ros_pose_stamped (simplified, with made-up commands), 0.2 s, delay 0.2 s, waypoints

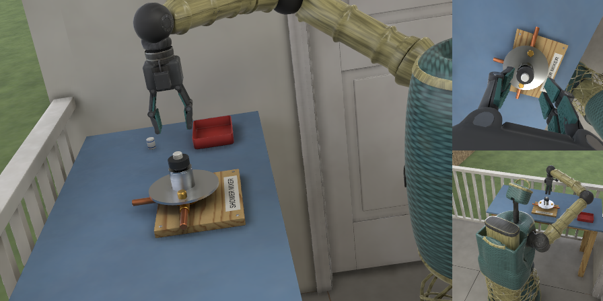R 710 40 219, -1 0 -100, -96 -29 1, 60. Base. Camera 163 1272 702, 30 -87 -39, -95 -27 -15
pose: {position: {x: 0.7101, y: 0.0398, z: 0.2187}, orientation: {x: 0.803, y: -0.596, z: -0.004, w: 0.000}}
gripper: {position: 0.0600}
base: {forward: 0.0000, left: 0.0000, turn_left: 0.000}

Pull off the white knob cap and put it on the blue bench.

pose: {position: {x: 0.7115, y: 0.0386, z: 0.2101}, orientation: {x: 0.804, y: -0.595, z: -0.002, w: 0.000}}
gripper: {position: 0.0609}
base: {forward: 0.0000, left: 0.0000, turn_left: -0.001}
